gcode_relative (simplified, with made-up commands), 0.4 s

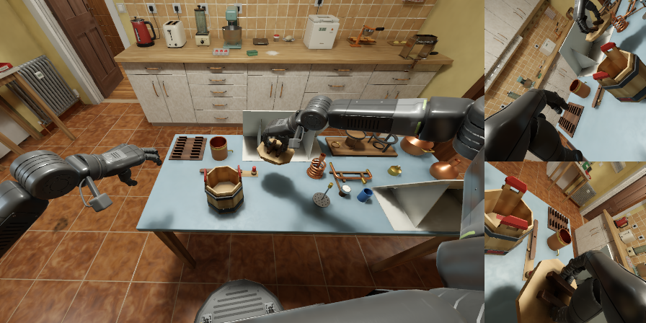R 541 -202 213, 18 -12 -98, 63 78 2, 41, tips 14 10 125, 24 66 126, 7 67 125, -10 43 56, -22 42 51. L 447 228 252, 34 0 -94, -66 71 -24, 72, tips 15 -3 124, 24 -90 125, 7 -90 125, -10 -40 66, -21 -39 60. Base. Head -8 48. Camera 70 -11 672, 66 -10 -74, -14 -99 0

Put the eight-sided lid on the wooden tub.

T1 G91 G1 X-19.4 Y63.1 Z28.2 A0.1 B-0.4 C-16.5 S26.3
T2 G91 G1 X0.1 Y0.2 Z-0.1 A0.0 B0.0 C0.0 S71.9
